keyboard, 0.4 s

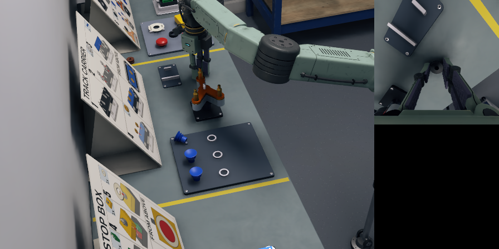R -38 908 1291, 0 100 0, 63 0 78, 28. Camera 923, -5 66 75, 100 8 0

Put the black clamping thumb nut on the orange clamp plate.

> d1 r32 s3 q3 x27
